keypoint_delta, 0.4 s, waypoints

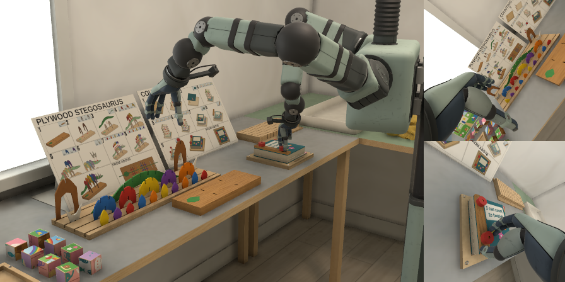R 259 621 1946, 1 100 -1, -8 1 100, 33, tips 13 16 105, 20 62 105, 5 62 105, -8 34 54. L -113 369 1391, 0 100 -1, 68 -1 -73, 81, tips 13 10 103, 18 -89 104, 3 -89 105, -11 -90 102. Base. Camera 694, 0 30 96, 100 0 0

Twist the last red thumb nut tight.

R498499501526500516472500484t500500500i500500500m500500500r500500500 L501500500498501501499498502 B500500500
